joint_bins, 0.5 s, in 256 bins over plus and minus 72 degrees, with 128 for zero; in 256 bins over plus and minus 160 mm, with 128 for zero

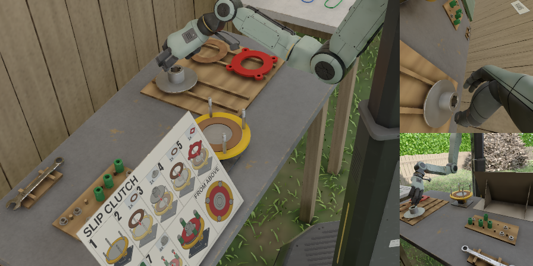R joints -48 16 91 27 -63 -84, 458 524 112, 52 28 -81, -45 89 1, 66, tips 20 14 149, 30 99 150, 8 99 150, -13 49 79. Torso joints 736. Base. Camera -979 540 1149, 72 -3 -69, -11 -99 -6

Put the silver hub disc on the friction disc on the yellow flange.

129 129 124 130 129 123 147 128 128 128 128 128 128 128 128 128 128 128 128 128 128 128 128
